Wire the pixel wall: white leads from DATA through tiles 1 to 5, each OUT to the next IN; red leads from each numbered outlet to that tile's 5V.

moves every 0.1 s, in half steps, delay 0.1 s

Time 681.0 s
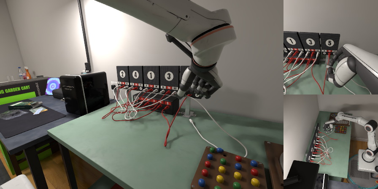C516 R536544381467585541578500563000t524552655i527577657m509564590r486561580l469560572e437463302

R472496515500528500500
R476496513498522499500
R483496510498516499500
R491498506
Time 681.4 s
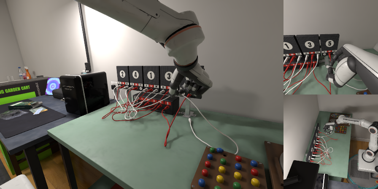C516 R531543385476585546589500545000t524552655i527577657m509564590r486561580l469560572e426459300

hold
Rt501507497i501493496r500500499
Rt500505498i500495497m500501499
Rt500504498i500496497m499500500r499500500
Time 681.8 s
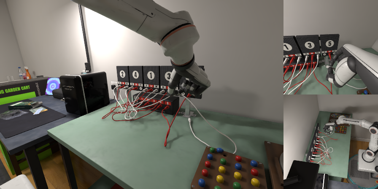C516 R531543385477585547590500544000t524552655i527577657m509564590r486561579l469560572e424459300

Rm500500501r500500501l501499501
R497502500t501504498i501496498
Rm500500502l501499501
R499502502500502500500
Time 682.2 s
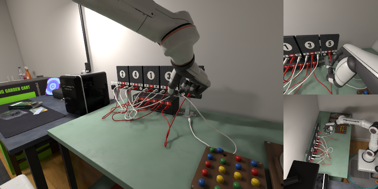C516 R531543385477586547590500544000t524552655i526577657m509564590r486561580l469559573e424459300

hold
hold
R496498499501500498500
R494486498502502497500
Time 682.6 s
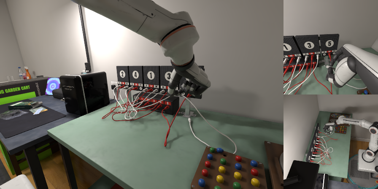C516 R531543386478585547590500543000t524551655i526577657m509564591r486561581l469559573e424459300

R491470496506506492500
R484446491510510485500
R479426485514514480500
R477414481516518477500
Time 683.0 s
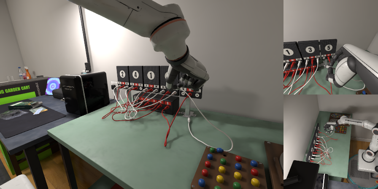C516 R530534384487584553592490538000t524551655i526577657m509564591r486561581l469559573e417458297

R477412481519522477500
R476412483521526478500r500500501l501500501
R473412486522528476500m500500499r499500500l501500500
R474420489520528480500t501505498i501495498
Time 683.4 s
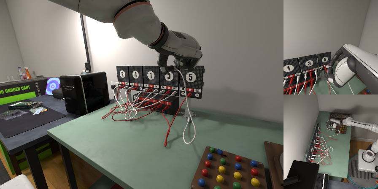C516 R527514381512575565593469518000t525551655i526577657m509564591r486561581l469558574e398458288

R478428489520530482500t501506497i501494497r500500499l500501499
R481444492520534490500t501507497m500500499r500501499
R483464493516538499500t501508497i501493496r500501499
R490492503510538507500t501509496i501492495
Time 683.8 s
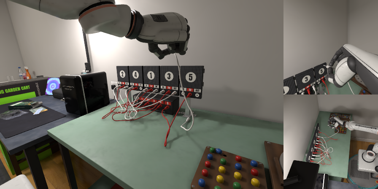C516 R524501378534563569591458493000t525551655i527577657m509564590r486561580l469559573e386461278

R497526510504538518500m500500499r500500499
R503558520497538528500
R507578525490534535500
R509590529484530536500
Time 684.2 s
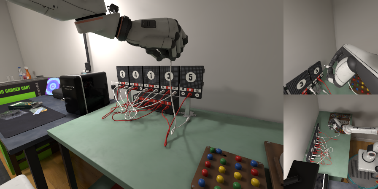C516 R524504378546565560588470465000t525552655i526577657m509564589r486561580l469559573e391460276

R511596530484528536500
R509594529483524534500
R510592527484520533500
R513588529486518527500
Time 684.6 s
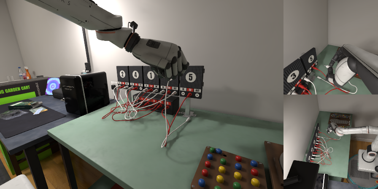C516 R526526383536584541584489447000t525552655i526577657m509564589r486561580l469559572e406457291

R518584533486514522500
R524572539491510516500
R532560548496506509500
R536544553
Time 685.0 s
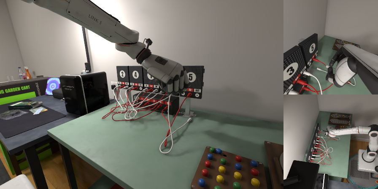C516 R530542389527591531580497440000t525552655i526577657m509564589r486561580l469559572e420459308

R534534552
R527522541
R517512527
R510502514
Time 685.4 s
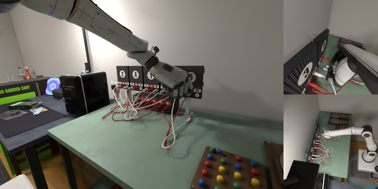C516 R537551399525592529579498439000t525552655i526577657m509564589r486561580l469559572e429464320

Rt500507497i501493497
Rt500505498i501495498
Rt500504498m500500501
Rr500500501l501499501
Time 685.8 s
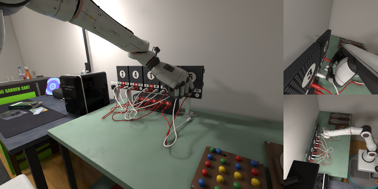C516 R539551401526592530579498439000t524552655i526577657m509564589r486561580l469559572e430465322

Rm500500502
Rr500499501
R498498503499502502500
R498498506496502502500
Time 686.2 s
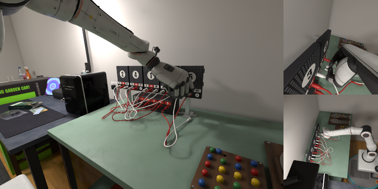C516 R539551401526592530579498439000t524551655i526577657m509564591r486560581l469559573e430465322

R498498506496502502500
R498498503497502500500
hold
hold
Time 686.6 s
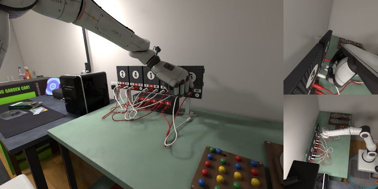C516 R539550402525593527578497438000t524551655i526577657m509564591r486560581l469558573e431466324

hold
hold
R497500500
R498500499
hold
